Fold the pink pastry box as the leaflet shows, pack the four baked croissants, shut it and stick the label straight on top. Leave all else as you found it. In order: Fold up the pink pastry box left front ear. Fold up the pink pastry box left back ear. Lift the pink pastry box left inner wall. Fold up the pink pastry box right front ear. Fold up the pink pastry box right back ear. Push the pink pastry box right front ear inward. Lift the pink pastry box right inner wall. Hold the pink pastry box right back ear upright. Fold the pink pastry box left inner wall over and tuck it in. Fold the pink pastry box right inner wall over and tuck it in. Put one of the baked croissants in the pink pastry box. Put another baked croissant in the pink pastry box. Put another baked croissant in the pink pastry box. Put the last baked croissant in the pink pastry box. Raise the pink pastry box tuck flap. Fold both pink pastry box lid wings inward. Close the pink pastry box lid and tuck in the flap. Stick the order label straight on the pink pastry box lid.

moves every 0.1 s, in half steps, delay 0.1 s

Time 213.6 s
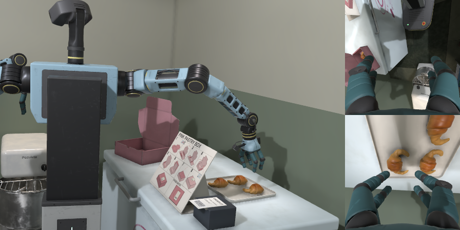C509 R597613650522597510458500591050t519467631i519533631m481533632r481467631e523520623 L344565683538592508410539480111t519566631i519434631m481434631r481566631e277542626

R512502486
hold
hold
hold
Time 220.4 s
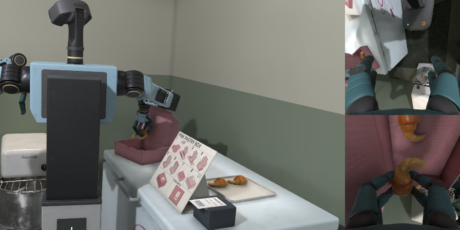C509 R461610780496596529427517434025t519479631i519520631m481521631r481480631e497551695 L344565683538592508410539480111t519566631i519434631m481434631r481566631e276542625

hold
R499504498
R500536497
R500574497r500502499
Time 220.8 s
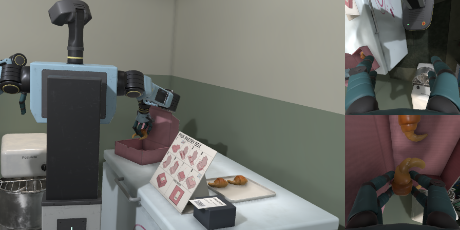C509 R461611781497596529427517434025t519479631i519520631m481521631r481480632e497551695 L344565684538592508410539480111t519566631i519434631m481434631r481566631e276542625

R502606496
R502614499
R500598497
R500574497
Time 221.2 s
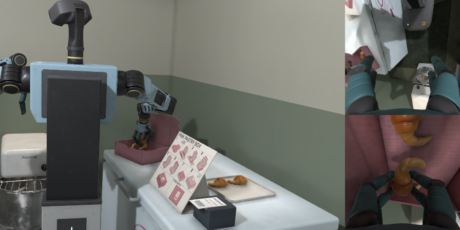C509 R462627781496596529427517434025t519479631i519520631m481521631r481480631e493556696 L344565684538592508410538480111t519566631i519434631m481434631r481566631e276542625

R499542496
hold
R500504497
hold
